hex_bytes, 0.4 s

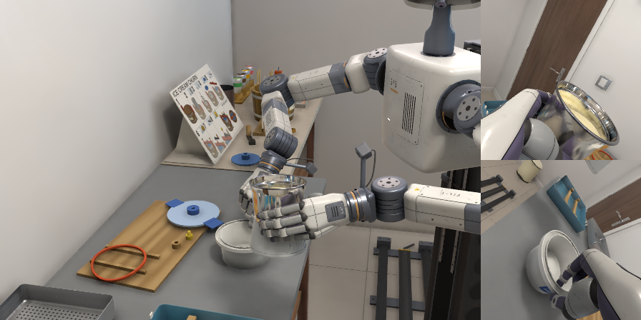R 13 730 1278, -30 95 3, -34 -8 -94, 4, tips 16 33 124, 16 57 125, 7 45 63, -10 43 56, -22 41 51. L 56 532 966, -82 34 46, 55 22 81, 87, tips 19 8 124, 19 -95 125, 3 -93 126, -13 -97 122, -28 -94 107. Base. Camera 799, -1 40 92, 100 3 0

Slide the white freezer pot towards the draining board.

7B26BE7F8800800800FFF8008008008008008008008008008008008008008008008008008008008008003FA800800800800800800800800800800800800800800800800800800
